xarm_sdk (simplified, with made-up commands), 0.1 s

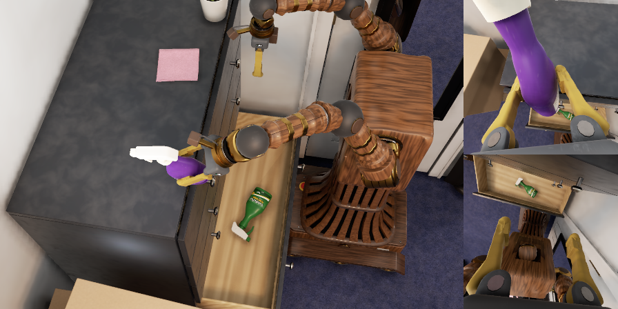R 432 8 845, 0 0 -100, 0 -100 0, 100. L 554 466 959, 76 8 -64, 27 -94 20, 51. Camera 327 1025 2047, 10 -49 -87, -99 -17 -1
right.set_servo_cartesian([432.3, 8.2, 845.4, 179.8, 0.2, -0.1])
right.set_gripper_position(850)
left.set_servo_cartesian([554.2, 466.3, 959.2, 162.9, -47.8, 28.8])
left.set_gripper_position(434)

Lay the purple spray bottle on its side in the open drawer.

right.set_servo_cartesian([432.2, 8.1, 845.5, 179.9, 0.1, -0.1])
left.set_servo_cartesian([508.8, 463.6, 962.9, 162.6, -37.4, 35.4])
left.set_gripper_position(385)
